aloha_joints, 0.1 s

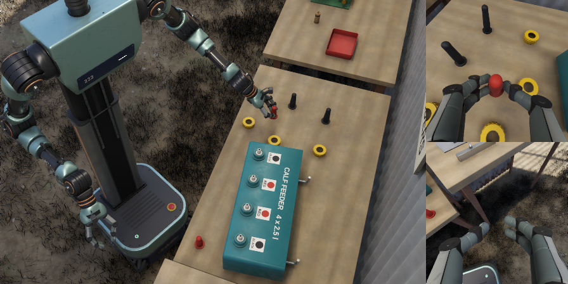R joints -29 12 112 -7 -46 117, 402 -320 172, 63 -16 -76, -25 -97 0, 26, tips 0 -22 146, 12 21 147, -12 21 146. L joints -18 35 80 0 -35 149, 396 568 102, 48 41 -78, 64 -77 0, 18, tips 0 17 145, 12 -18 146, -12 -18 146. Torso joints 917. Base. Camera 1172 -494 1685, -43 39 -81, 70 71 -3
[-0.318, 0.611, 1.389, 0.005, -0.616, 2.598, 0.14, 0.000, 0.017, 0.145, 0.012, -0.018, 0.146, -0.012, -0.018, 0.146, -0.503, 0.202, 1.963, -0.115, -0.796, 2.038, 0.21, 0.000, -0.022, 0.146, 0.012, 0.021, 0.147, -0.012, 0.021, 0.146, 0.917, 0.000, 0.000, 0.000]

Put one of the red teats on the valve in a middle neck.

[-0.347, 0.639, 1.564, 0.082, -0.734, 2.504, 0.03, 0.000, 0.013, 0.143, 0.012, -0.015, 0.146, -0.012, -0.014, 0.145, -0.503, 0.202, 1.964, -0.115, -0.797, 2.038, 0.21, 0.000, -0.022, 0.146, 0.012, 0.021, 0.147, -0.012, 0.021, 0.146, 0.917, 0.000, 0.000, 0.000]
